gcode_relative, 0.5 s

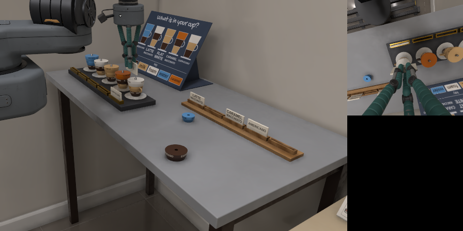R 536 281 142, 4 0 -100, -50 87 -2, 10. Base. Camera -19 -727 444, 55 74 -39, 81 -58 5

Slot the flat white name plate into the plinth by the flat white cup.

G91 G1 X-37.1 Y110.1 Z-8.0 A0.7 B1.3 C-0.1 S0.5
